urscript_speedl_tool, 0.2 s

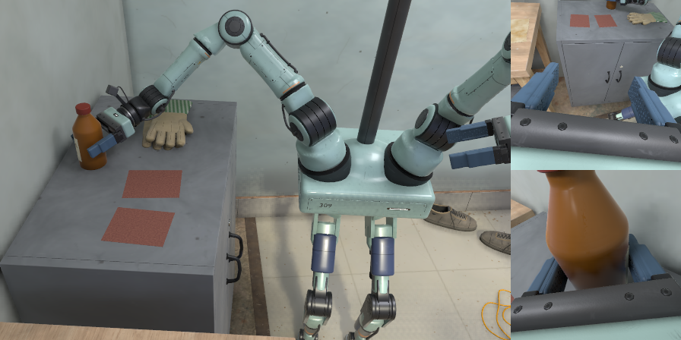R -416 733 1085, -70 24 -68, -70 0 72, 74. L 403 524 802, -89 40 21, 26 8 96, 94. Camera 1698, 2 59 80, 100 -4 0

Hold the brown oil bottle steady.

speedl(in_tool([0.000, 0.000, 0.000, -0.01, 0.01, -0.01]), a=5) # right
rq_move(78) # right
speedl(in_tool([0.000, 0.000, 0.000, 0.00, 0.00, 0.00]), a=5) # left
rq_move(0) # left
